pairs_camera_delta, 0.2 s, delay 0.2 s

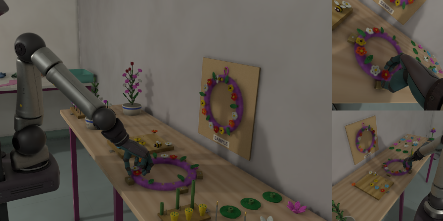R -105 221 1134, -3 96 27, 98 -2 21, 35, tips 15 22 124, 24 72 125, 7 71 125, -10 42 56, -22 42 51. Base. Camera 557, 3 -96 -26

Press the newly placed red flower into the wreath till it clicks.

position x=+14 y=-17 z=-1 rotation rx=+0.0 ry=+0.1 rz=+0.0 grip=+1 thumb thumb_x=+0 thumb_y=-1 thumb_z=+0 index index_x=+0 index_y=+0 index_z=+0 middle middle_x=+0 middle_y=+2 middle_z=+0 ring ring_x=+0 ring_y=-2 ring_z=+8 little little_x=+1 little_y=-3 little_z=+7 | base forward=+0 left=+0 turn_left=+0.0
